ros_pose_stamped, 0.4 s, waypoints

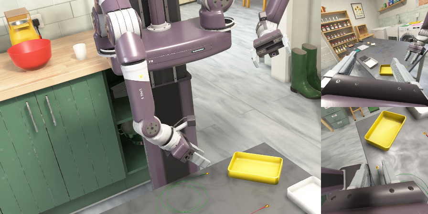R 395 -38 59, 1 67 -74, 100 -3 -1, 41. L 287 266 288, 89 -45 -7, -44 -80 -40, 94. Camera 1272 -336 761, -86 19 -48, 29 95 -14
right_pose: {position: {x: 0.3952, y: -0.0380, z: 0.0593}, orientation: {x: -0.672, y: -0.649, z: -0.253, w: 0.252}}
right_gripper: {position: 0.0415}
left_pose: {position: {x: 0.2867, y: 0.2659, z: 0.2879}, orientation: {x: 0.662, y: -0.312, z: 0.681, w: 0.020}}
left_gripper: {position: 0.0940}

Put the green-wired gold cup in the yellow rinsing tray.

right_pose: {position: {x: 0.3936, y: -0.0371, z: 0.0509}, orientation: {x: -0.669, y: -0.658, z: -0.243, w: 0.246}}
left_pose: {position: {x: 0.2869, y: 0.2660, z: 0.2879}, orientation: {x: 0.661, y: -0.312, z: 0.682, w: 0.020}}
